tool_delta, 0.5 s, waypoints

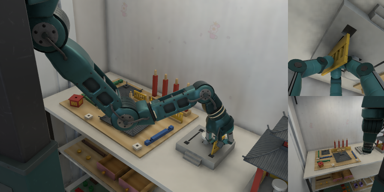R 290 656 822, 16 93 32, -77 -9 64, 1, tips 0 -13 151, 5 3 153, -6 3 153. Base. Camera 732, 1 50 87, 100 -2 0

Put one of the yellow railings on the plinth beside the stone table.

R494500499498495498501t500508496i485492489m516491489 B500500500
